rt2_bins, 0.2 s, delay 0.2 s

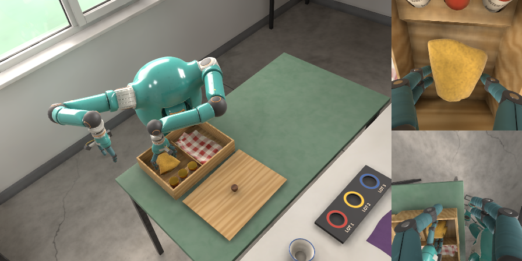R 358 -389 191, 0 0 -100, -94 -34 0, 54, tips 0 -36 145, 12 35 146, -12 35 146. L 387 -162 48, 0 0 -100, 35 -94 1, 91, tips 0 54 146, 12 -53 147, -12 -53 146. Base. Camera 1498 -263 1368, -67 17 -72, 37 92 -13

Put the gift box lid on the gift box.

0 128 128 128 128 128 128 146 128 128 128 128 128 128 128 128 128 129 130 154 128 128 128 56 128 128 128 128 128 128 128 128 128 128 128 128
